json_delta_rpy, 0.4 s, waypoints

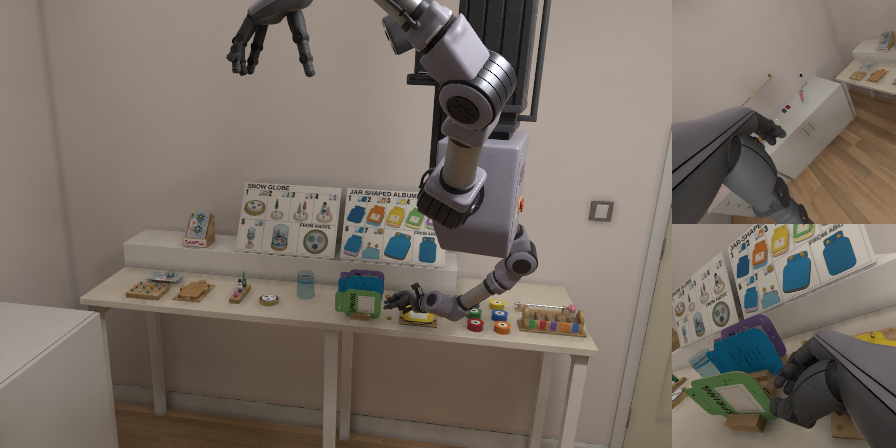R 336 -430 924, 88 12 -47, 15 -99 2, 12, tips 15 33 125, 22 61 125, 5 60 125, -11 40 66, -27 37 59. L 293 483 1753, 0 0 -100, -100 0 0, 96, tips 15 12 123, 26 -105 124, 5 -106 125, -16 -106 122, -40 -102 103. Base. Camera -166 1358 1783, 35 -89 -29, -93 -37 2

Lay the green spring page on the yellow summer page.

{"right": {"position": {"x": 29.3, "y": 7.7, "z": -9.7}, "rotation": {"roll": -0.7, "pitch": 0.1, "yaw": 0.0}, "thumb": {"thumb_x": 0.0, "thumb_y": -0.3, "thumb_z": -0.5}, "index": {"index_x": 0.2, "index_y": -0.1, "index_z": 0.0}, "middle": {"middle_x": 0.0, "middle_y": 0.1, "middle_z": 0.6}, "ring": {"ring_x": -0.1, "ring_y": 0.0, "ring_z": 0.1}, "little": {"little_x": -0.5, "little_y": 0.8, "little_z": -0.3}}, "left": {"position": {"x": 0.0, "y": 0.0, "z": 0.1}}, "base": {"forward": 0.0, "left": -0.1, "turn_left": 0.0}}
